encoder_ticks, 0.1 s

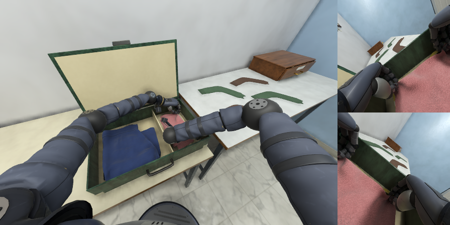R joints 88 0 -124 93 53 -103 150, 523 -56 37, 24 -22 -95, 63 -71 32, 0, tips 14 41 123, 22 55 126, 4 55 126, -12 49 122, -28 51 110. L joints 67 25 -80 56 121 -39 -60, 677 56 48, 11 -30 -95, -43 84 -32, 0, tips 17 -44 122, 21 -57 125, 4 -54 124, -13 -51 122, -28 -54 109. Torso joints 680. Base. Head 10 45. Camera 130 14 594, 70 12 -71, 17 -99 0
3050,2049,642,3104,2655,873,3750,0,14,41,123,22,55,126,4,55,126,-12,49,122,-28,51,110,2810,2336,1142,2689,3421,1607,1370,0,17,-44,122,21,-57,125,4,-54,124,-13,-51,122,-28,-54,109,680,0,0,2048,2161,2560

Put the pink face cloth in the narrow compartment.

3050,2050,641,3105,2654,874,3750,0,16,47,121,21,50,124,4,53,124,-12,54,122,-28,55,110,2810,2334,1142,2687,3421,1607,1370,0,17,-52,119,20,-48,122,4,-53,123,-13,-52,122,-28,-54,109,680,0,0,2048,2161,2561
